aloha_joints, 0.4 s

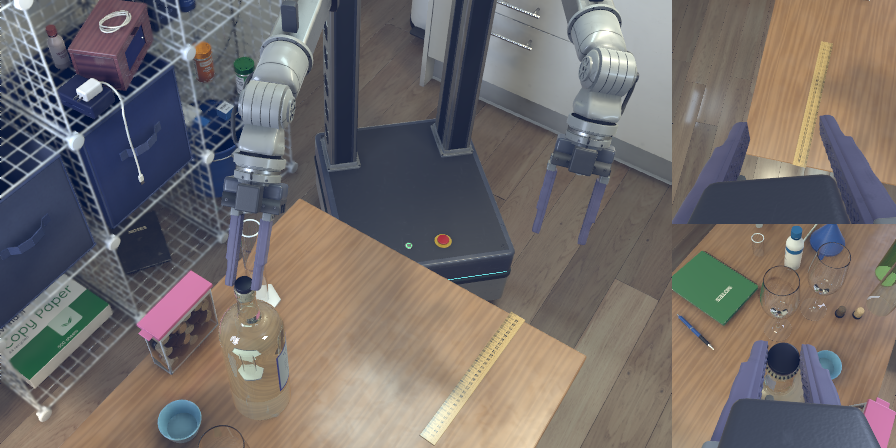R joints 22 133 146 0 -46 0, 832 -490 350, 64 -26 -72, -38 -93 0, 25. L joints -11 106 147 11 -60 -21, 803 -16 321, 47 -26 -85, -49 -87 0, 56. Torso joints 787. Camera 1457 -468 1240, -61 10 -78, 17 99 0
[-0.191, 0.106, 0.147, 0.193, -1.039, -0.370, 0.70, 0.389, 0.133, 0.146, 0.006, -0.806, -0.006, 0.32, 0.787]

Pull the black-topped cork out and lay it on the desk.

[-0.191, 0.106, 0.147, 0.194, -1.037, -0.369, 0.70, 0.388, 0.133, 0.147, 0.005, -0.808, -0.006, 0.00, 0.814]
